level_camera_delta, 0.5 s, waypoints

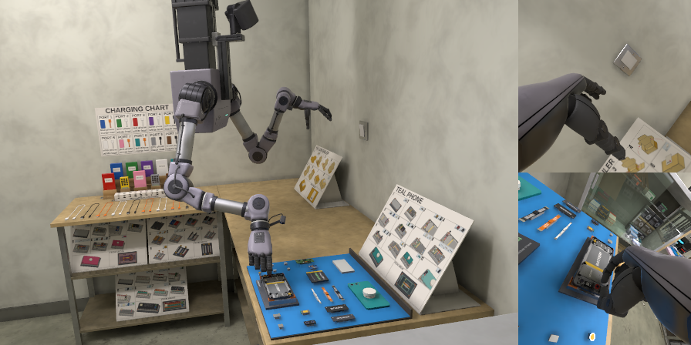R -5 616 1233, 0 100 0, 1 0 -100, 0, tips 15 36 109, 22 57 110, 5 43 74, -11 40 66, -27 38 60. L 288 221 2047, 38 91 17, -92 35 18, 96, tips 15 12 123, 26 -105 124, 5 -106 125, -16 -106 122, -40 -102 103. Base. Camera 665, -1 22 98, 100 5 0

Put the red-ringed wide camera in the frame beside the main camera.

R498498500500500500500t500505500i499494499m500500500r500500500l500500499 L500500500500501500500t500500500i500500500m500500500 B500500500
